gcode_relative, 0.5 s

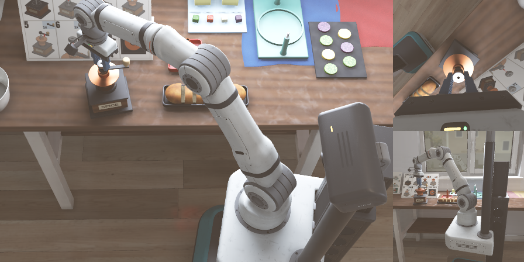R 591 -283 190, 0 0 -100, 88 -47 -1, 26. Base. Camera 185 652 1533, 6 -49 -87, -99 -16 2

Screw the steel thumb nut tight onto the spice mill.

G91 G1 X-0.4 Y-0.1 Z-0.1 A-0.1 B-0.1 C-59.5 S0.0
